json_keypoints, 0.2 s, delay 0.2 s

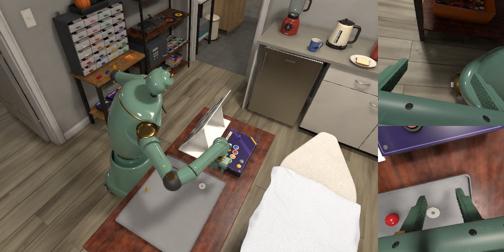R 546 -373 809, 1 0 -100, 83 -55 1, 50. L 209 352 558, 49 -42 -77, -65 -76 0, 110. Base. Camera 315 -1135 1930, 6 70 -71, 100 -6 3
{"right": {"points": [544.5, -372.0, 928.8, 516.7, -353.2, 808.3, 575.2, -391.9, 809.2]}, "left": {"points": [151.0, 402.3, 650.2, 167.1, 303.2, 557.8, 251.8, 401.7, 558.2]}, "base": [0.0, 0.0, 0.000]}

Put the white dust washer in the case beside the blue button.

{"right": {"points": [477.0, -406.8, 903.7, 444.4, -395.0, 783.6, 510.0, -419.7, 783.8]}, "left": {"points": [151.0, 402.3, 650.2, 167.0, 303.1, 557.8, 251.8, 401.7, 558.2]}, "base": [0.0, -0.2, 0.000]}
